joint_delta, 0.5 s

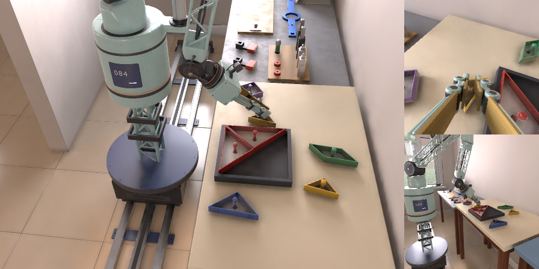R joints -46 55 143 -48 -57 -18, 285 563 58, -19 69 -69, 97 26 0, 14. Torso joints 187. Camera 1414 556 1015, -71 -14 -69, -16 99 -4

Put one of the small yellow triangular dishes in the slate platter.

R505462507480521527486
